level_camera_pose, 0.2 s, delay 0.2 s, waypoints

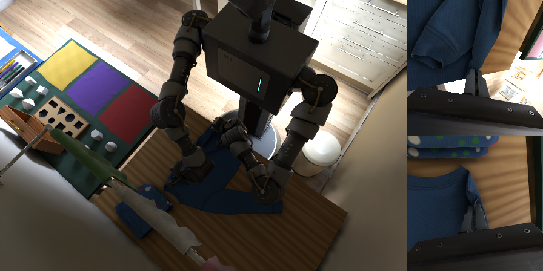R -216 1131 261, -46 88 15, -68 -46 57, 4. L -37 1132 491, -47 80 36, -64 -60 49, 3. Base. Camera 1949, -7 93 37, 100 8 0
R446783315454588515432454557004 L491783373453580536436440549003 B500500500

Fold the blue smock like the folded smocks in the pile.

R445784317454587515432454557001 L490784374452580537437440549000
